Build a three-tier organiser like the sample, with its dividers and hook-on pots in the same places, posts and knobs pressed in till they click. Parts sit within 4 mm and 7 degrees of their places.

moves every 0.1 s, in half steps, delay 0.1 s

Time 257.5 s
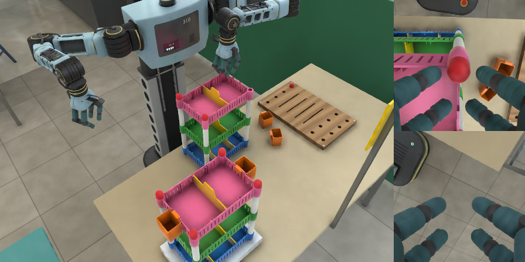C547 R393705455500600500460501408023t519480631i519520631m481520631r481480631e347666513 L518702517501600501576499565035t519525631i519474630m481483629r481517629e579658561

L542408525500480500500m500495501r500505501
L573446543500464500500
L598502557500452500500
L615552565500444500500
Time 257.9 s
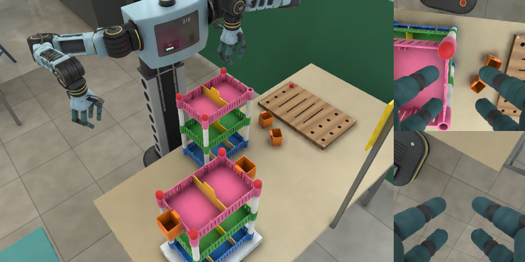C547 R393705455501600500460501408023t519480631i519520631m481520631r481480631e347666513 L524689520500600500569499572036t519526631i519473631m481475631r481525631e580652569

L618576568500442500500
L615584568500442500500
L612586569501444498500
L608586570501444498500
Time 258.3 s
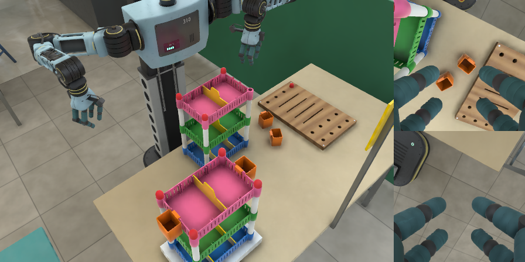C547 R394705455500600500460501408023t519480631i519520631m481520631r481480631e347666513 L544700531499600500541500591036t519526631i519473631m481474631r481526631e581661596

L607588575503444497500
L605588578503444497500
L605588581500442497500
L602588584500442497500e440502583
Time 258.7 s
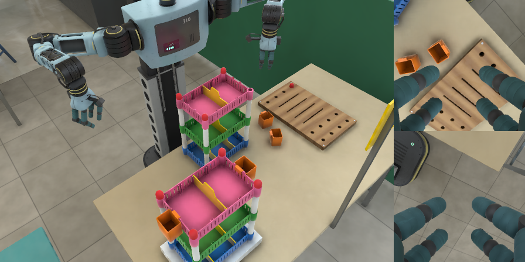C547 R393705455501600500460501408023t519480631i519520631m481520631r481480631e347666513 L562714543499600500509500600036t519526631i519473631m481474631r481526631e573665618

L598588588500442497500e443502570
L596588591501444498500
L593588594501444498500
L591588597503444497500
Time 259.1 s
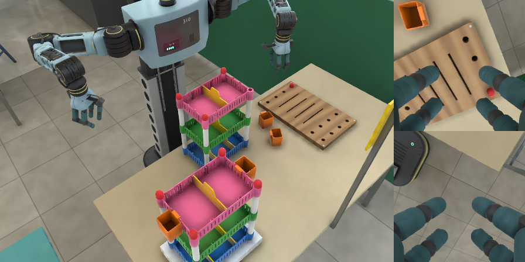C547 R393705455500600500460500408023t519480631i519520631m481520631r481480631e347666513 L579729557499600500475500597036t519526631i519473631m481474631r481526631e563665631

L589586599503444497500
L586586599501444498500e484502516
L586588599500444497500
L582592595500446497500
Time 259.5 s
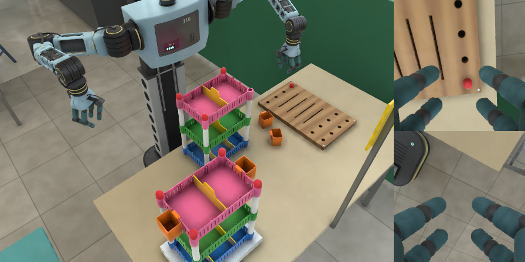C547 R393705455500600500460500408023t519480631i519520631m481520631r481480631e347666513 L595744573498600500445499583036t519526631i519473631m481474631r481526631e559664635

L574596589503450497500
L558598567503462497500
L538596545503474497500
L519580524
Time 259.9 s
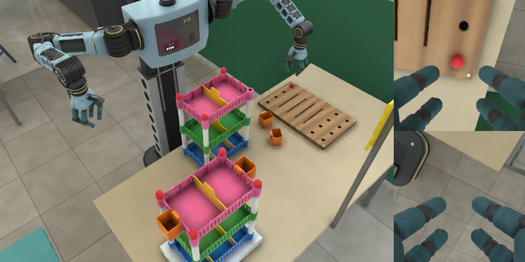C547 R393705455500600500460500408023t519480631i519520631m481520631r481480631e347666513 L608761588499600500423499563036t519526631i519473631m481474631r481526631e561666633

L507560511
L500536506
hold
hold
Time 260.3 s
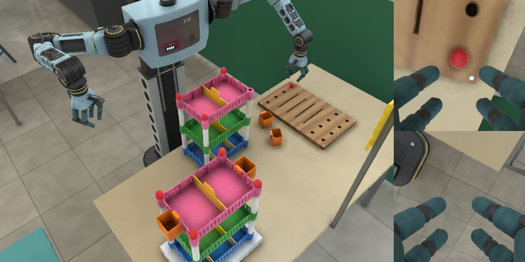C547 R394705455500600500460500408023t519480631i519520631m481520631r481480631e347666513 L611772590499600500419499559036t519526631i519473631m481474631r481526631e566668628

hold
hold
L500518500
L500536500
L500548500
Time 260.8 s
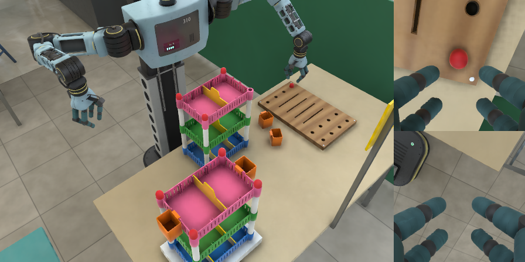C547 R393705455500600500460500408023t519480631i519520631m481520631r481480631e347666513 L611774591500600500419500559036t519526631i519473631m481474631r481526631e567668627

L500544500
L500530500
L497514500
hold
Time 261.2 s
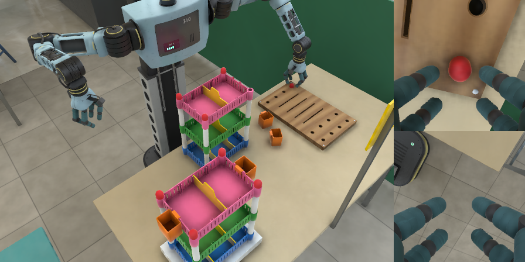C547 R394705455500600500460500408023t519480631i519520631m481520631r481480631e347666513 L611781590500600500419500559036t519526631i519473631m481474631r481526631e570670622

hold
hold
Lt500495500i500505500m500506500r500494500
Lt500489500i500511500m500512500r500488500
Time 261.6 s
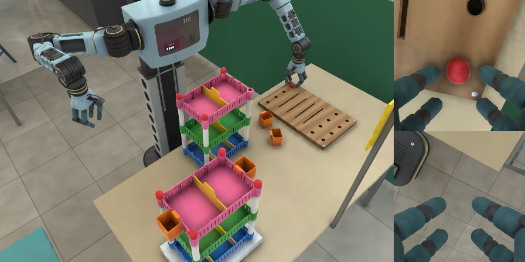C547 R393705455500600500460500408023t519480631i519520631m481520631r481480631e347666513 L610782591500600500419500559036t519526631i519474631m481475631r481526631e570670622

Lt500489500i500511500m500512500r500488500
Lt500493500i500510500m500505500r500495500
Lt499500500i500501500m500502500r500498500
Lt500491496i500515494m500513494r500487494
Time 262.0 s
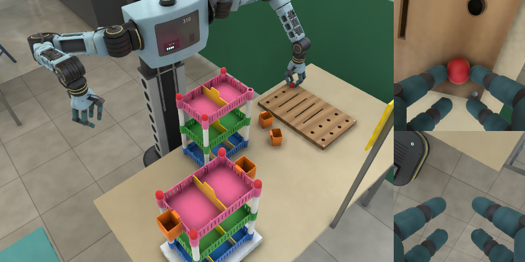C547 R393705455500600500460500408023t519480631i519520631m481520631r481480631e347666513 L611782591500600500419500559019t519517631i519481632m481485631r481515631e570670622

L500500500t500481491i500528485m500527485r500473485
Lt500475487i500537478m500533478r500467478
Li500536478m500525483r500475483
Lt500476488i500536478m500525483r500475483
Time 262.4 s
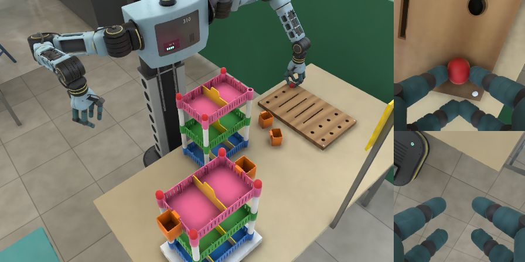C547 R394705455500600500460500408023t519480631i519520631m481520631r481480631e347666513 L611782591500600500419500559015t518515630i519483631m481495627r481505627e570670622

hold
hold
L500474500
L497444497
L489406485500506500500
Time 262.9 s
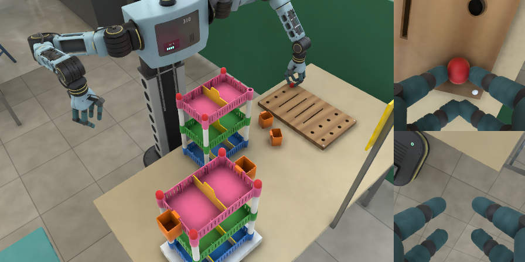C547 R394705455500600500460500408023t519480631i519520631m481520631r481480631e347666513 L611780590500600500419500559015t518515630i519483631m481495627r481505627e570670622

L476382469500514500500
L458378441500528500500e458484546
L442390414500538500500e474492525
L429404395500546500500e492500506
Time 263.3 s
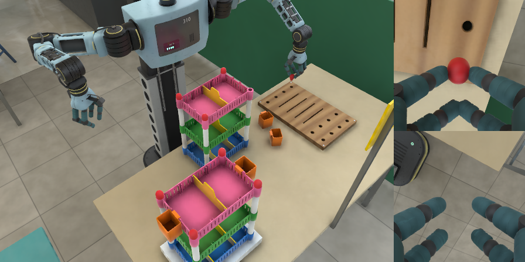C547 R393705455500600500460500408023t519480631i519520631m481520631r481480631e347666513 L606761584500600500426500567015t518515630i519483631m481495627r481505627e563666631

L425410387500550503500
L422414385500552503500
L422416385500552503500
L421416383500550500500
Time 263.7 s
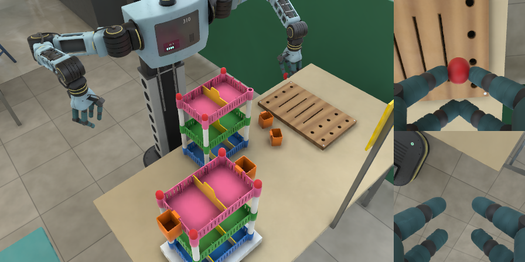C547 R393705455500600500460500408023t519480631i519520631m481520631r481480631e347666513 L595747567500600500445500583015t518515630i519483631m481495627r481505627e563665631

L421414383500550500500
L419414385499552502500
L419416385500552503500i499537477
L421416386500552503500
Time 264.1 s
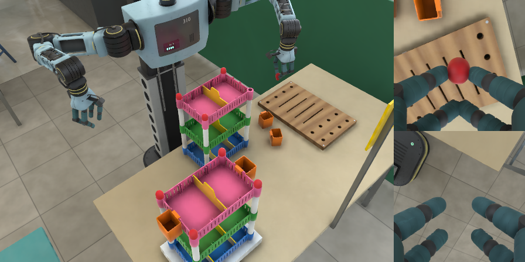C547 R393705455500600500460500408023t519480631i519520631m481520631r481480631e347666513 L580730545501600500476500597015t518515630i519483631m481495627r481505627e571666622

L421416386499552502500
Re498500499 L421416386499552502500e545484373
L421414386499552502500e532474362
Re498500499 L421414386500550500500
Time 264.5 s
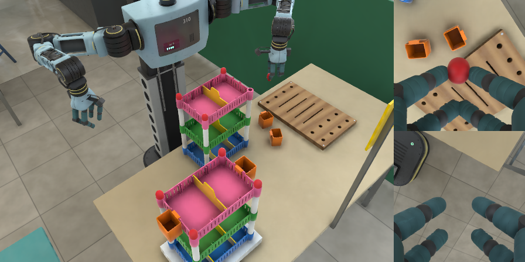C547 R394705455500600500460500408023t519480631i519520631m481520631r481480631e347666513 L567716525500600500507499600015t518515630i519483631m481495627r481505627e580666602

L422416387500550500500
L421416389500550500500
L424418391499550502500
L431424402497544500500
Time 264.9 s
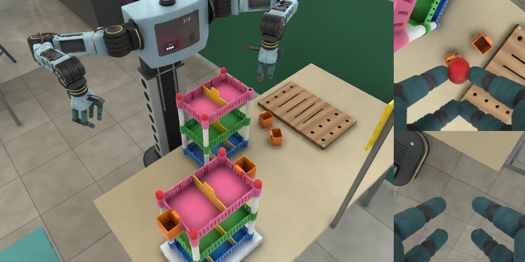C547 R393705455500600500460500408023t519480631i519520631m481520631r481480631e347666513 L553701505501600501536498593015t518515630i519483631m481495627r481505627e582660577

L440438416497538500500
L457468443497526500500
L475494468497516500500
L491508489
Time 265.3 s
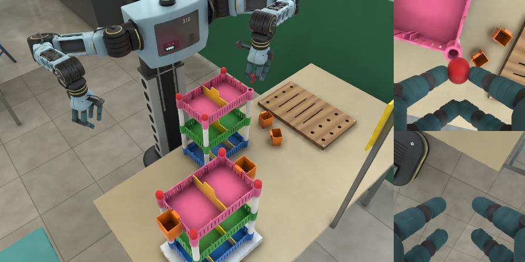C547 R393705455500600500460500408023t519480631i519520631m481520631r481480631e347666513 L543692490501600501555499583015t518515630i519483631m481495627r481505627e577655558

hold
hold
hold
hold
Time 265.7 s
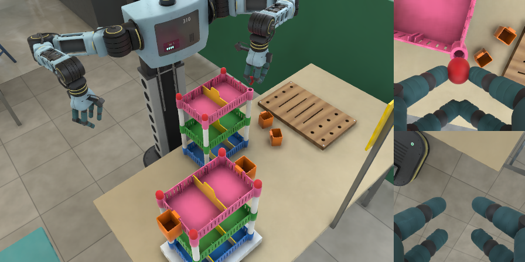C547 R393705455500600500460500408023t519480631i519520631m481520631r481480631e347666513 L543693490501600500557499582015t518515630i519483631m481495627r481505627e576655556

Li499537477
Lt500477489i499537477
L502498504i499537476
Li499537476
L502498504i499537476
Li499537477
Li499537477
Li499537476
L500502503i498537476
L502512504502500501500i498537476
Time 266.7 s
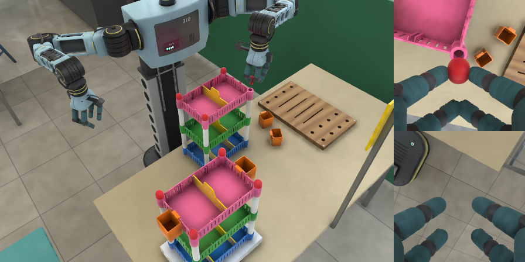C547 R393705455500600500460501408023t519480631i519520631m481520631r481480631e347666513 L543693490501600500557500582015t518515630i519483630m481495627r481505627e576655556

L502522504i498537476
L502530504503500503500i498537476
L499532504i498537476
L499534504i498537476
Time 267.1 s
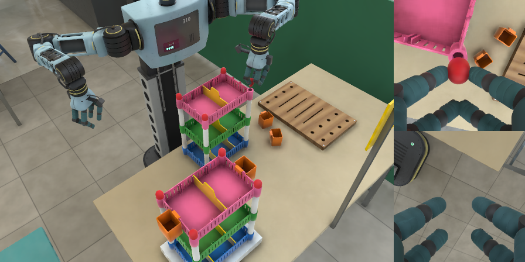C547 R393705455500600500460501408023t519480631i519520631m481520631r481480631e347666513 L543695490500600501557499582015t518515630i519483630m481495627r481505627e577657556

L499534504i498537476
L500534503i498537476
L500534503i498537476
L500532503i498537476
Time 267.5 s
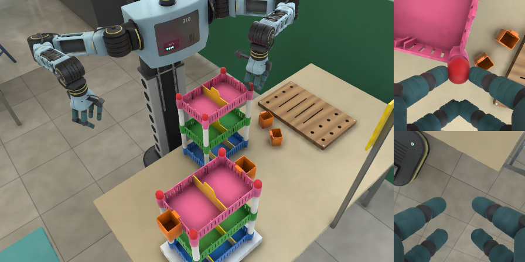C547 R393705455500600500460501408023t519480631i519520631m481520631r481480631e347666513 L543702490500600502557499582015t518515630i519483630m481495627r481505627e577659557

L500530503i498537477
L502530501i498537477
Lt500476488i500536479e500506500
L503526503501502498500
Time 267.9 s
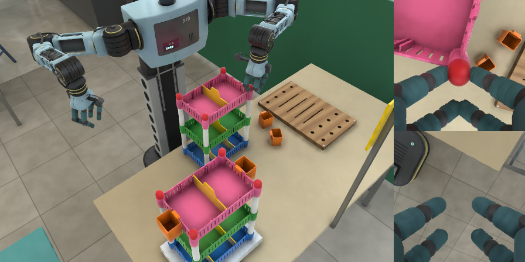C547 R393705455501600500460500408023t519480631i519520631m481520631r481480631e347666513 L543704490499600501557500582015t518515630i519484630m481495627r481505627e577661557

hold
hold
L500516503t500481492i500528486m500520488r500480488
L500508503t500494498i500510497m500507497r500493497
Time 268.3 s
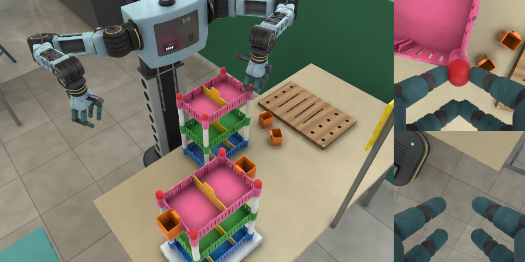C547 R393705455501600500460500408023t519480631i519520631m481520631r481480631e347666513 L543705490498600502557499582015t518515629i519483630m481495627r481505627e577660557

L502502501t500501500i500499500m500499500r500501500
L502498501t500503500i500497500m500497500r500503500
L500492503t500505500i500496500m500495500r500505500
L499484504t500518501i500482501m500478503r500522503
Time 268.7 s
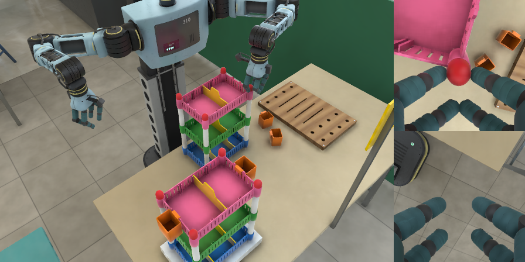C547 R393705455500600500460501408023t519480631i519520631m481520631r481480631e347666513 L543705490499600502557499582021t518518630i519480630m481492628r481508627e577660557

L500462506t500530501i500471501m500465504r500535504
L509444505500496500500t500523501i500477501m500468503r500532503
L542442509502478507500m500479501r500521501
L579458515507458514500m500489499r500511499e511490533
